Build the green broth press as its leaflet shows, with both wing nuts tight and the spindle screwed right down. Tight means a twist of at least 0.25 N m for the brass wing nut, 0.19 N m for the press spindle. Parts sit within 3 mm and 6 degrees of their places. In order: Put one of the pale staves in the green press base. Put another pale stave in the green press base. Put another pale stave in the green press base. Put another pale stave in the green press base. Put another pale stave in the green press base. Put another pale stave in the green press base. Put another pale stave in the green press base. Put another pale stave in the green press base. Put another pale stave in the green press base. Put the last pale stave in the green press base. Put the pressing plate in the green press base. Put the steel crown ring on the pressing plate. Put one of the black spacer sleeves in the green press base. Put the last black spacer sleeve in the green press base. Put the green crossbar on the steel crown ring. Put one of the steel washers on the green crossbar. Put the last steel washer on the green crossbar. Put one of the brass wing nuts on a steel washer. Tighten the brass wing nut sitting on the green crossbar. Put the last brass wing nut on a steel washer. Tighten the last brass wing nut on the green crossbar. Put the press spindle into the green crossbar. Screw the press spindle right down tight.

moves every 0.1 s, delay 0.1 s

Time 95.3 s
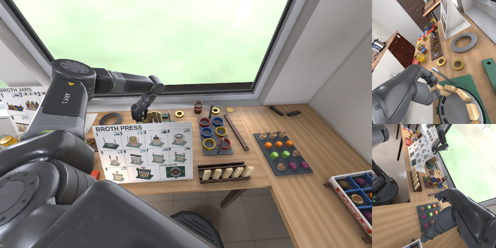C548 R640575288500600500420500560096t515488623i521606624m504606625r487607622l472604602e629527207 L438635382501600500592500539007t516465624i525444625m507443625r490457556l478458551e420550337 E527548

L499505499
L500506499
L500505499
L499505499
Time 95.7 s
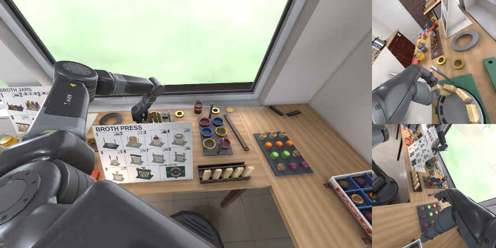C548 R640575288500600500420500560096t515488623i521606624m504606625r487607622l472604602e629527207 L438637382501600500592499540007t516465624i525444625m507443625r490457556l478458551e420552337 E527548

L499505499
L500505499
L500504499
L500503500
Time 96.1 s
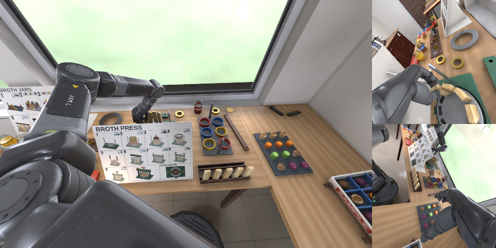C548 R640575288500600500420500560096t515488623i521606624m504606625r487607622l472604602e629527207 L438639382501600500592499540007t516465624i525444625m507443625r490457556l478458551e421553337 E527548

L499502500
L500501499
hold
hold
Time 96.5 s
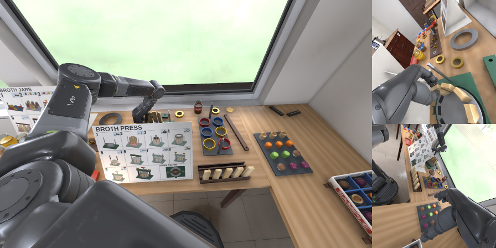C548 R640575288500600500420500560096t515488623i521606624m504606625r487607622l472604602e629527207 L438640382501600500592499540007t516465624i525444625m507443625r490457556l478458551e421553338 E527548

hold
L499500500t502489497i498506498m499504499
Lt501496499i499502499m500501499
Lt500501500i500499500m500499500
Lt500501500
Lt500502500i500498500m500498500
Lt500502500i500498500m500497500
Lt500505500i500493500m500494500r500501501l500501501
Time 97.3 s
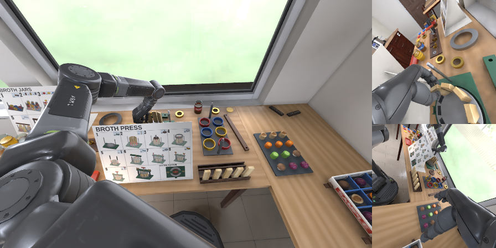C548 R640575288500600500420500560096t515488623i521606624m504606625r487607622l472604602e629527207 L438640382501600500592499540012t515468624i525441626m507441625r490457556l478458551e421553338 E527548

Lt500504500r500501502l500500503
Lt500502500r500502506l500501504
Li499498500r500501504l501502506
L499497499r500502506
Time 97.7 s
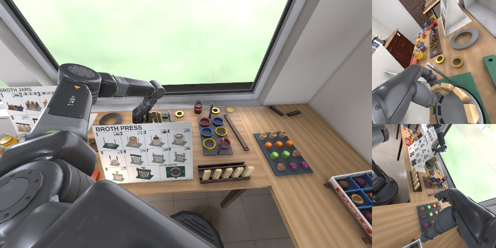C548 R640575288500600500420500560096t515488623i521606624m504606625r487607622l472604602e629527207 L438640382501600500592499540022t515472624i525435626m507435625r490459560l478459555e421553338 E527548

L500486499r500501505l500500502
L503474499t500501500i500499500m500499500r500501503l500500502
L518469497500506500500r500500502
L535472494500512500500e510484503
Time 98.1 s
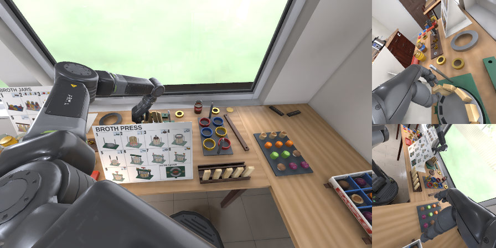C548 R640575288500600500420500560096t515488623i521606624m504606625r487607622l472604602e629527207 L439634382501600500592499539023t515472624i524434626m507435625r490460565l478460559e420550337 E527548

L553479492500518500500l501501501e523486508
L564484490500522500500e533489511
L569489489500523500500e538494511
L569489489500524500500e542494510
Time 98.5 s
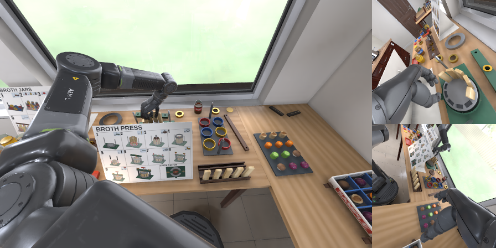C548 R640575288500600500420500560096t515488623i521606624m504606625r487607622l472604602e629527207 L460626379501600500599499515024t515472624i524434626m507434625r490460566l479461560e431545340 E527548

L568489490500524500500e545492508
L568489490500524500500
L569490489500524499500
L569491488500524499500
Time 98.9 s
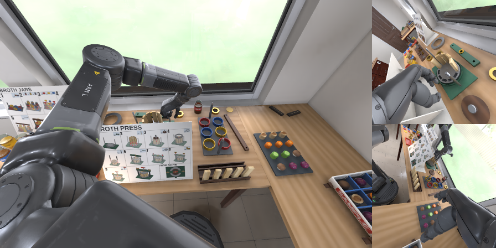C548 R640575288500600500420500560096t515488623i521606624m504606625r487607622l472604602e629527207 L487623375500600500598500483024t515472624i524434626m507434625r490460566l479461560e449543343 E527548

L566492486500523499500e548497498
L565493482500524500500e548496495
L561496476500524500500e545498493
L558500470500523499500e543499491
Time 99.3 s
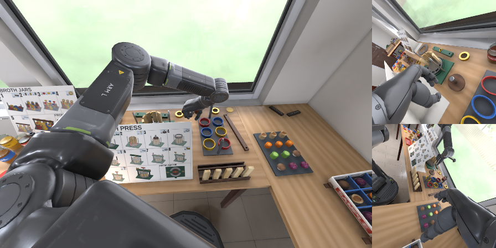C548 R640575288500600500420500560096t515488623i521606624m504606625r487607622l472604602e629527207 L514620369500600499588500452024t515472624i524434626m507434625r490460566l479461560e467542341 E527548

L555504464500523499500
L554507459500524499500
L552509456500524499500
L552509455500524499500e541507483
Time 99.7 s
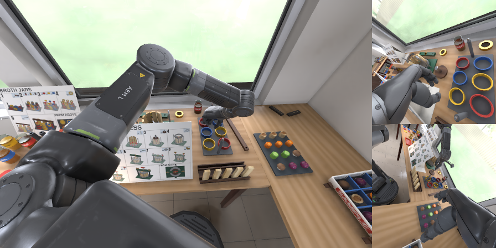C548 R640575288500600500420500560096t515488623i521606624m504606625r487607622l472604602e629526207 L536622355500600499568499426024t515472624i524434626m507434625r490460566l479461560e483543337 E527548

L550511453500524500500e541506480
Re500500501 L546513452501523500500e535520482
L543517448500524499500e528537484
L538519448500523499500e523549484
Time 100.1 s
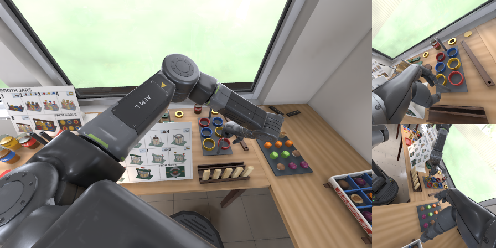C548 R640575288500600500420500560096t515488623i521606624m504606625r487607622l472604602e628526207 L556627337499600500541500409024t515472624i524434626m507434625r490460566l479461560e496551330 E527548

L533518452500521499500e520548482
L527517458501518499500e516546481
L519511470501513499500e511535484
L511507481500508499500e507525488
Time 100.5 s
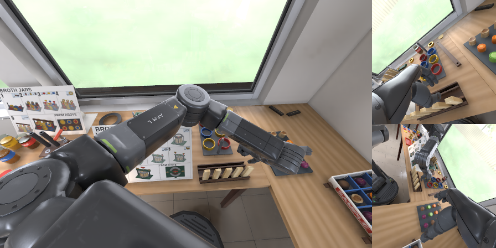C548 R640575288500600500420500560096t515488623i521606624m504606625r487607622l472604602e628526207 L569634318500600500514500401024t515472624i524434626m507434625r490460566l479461560e503568324 E527548

L505503491500504499500e503513494
hold
hold
hold
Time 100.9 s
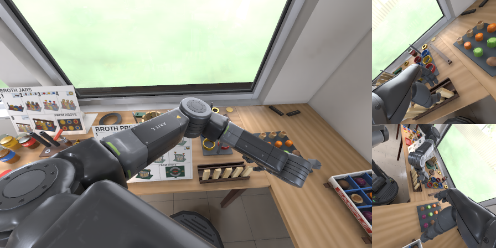C548 R640574288500600500420500560096t515488623i521606624m504606625r487607622l472604602e628526208 L571636315500600500509500400024t515472624i524434626m507434625r490460566l479461560e503571322 E527548

hold
hold
hold
L497499500
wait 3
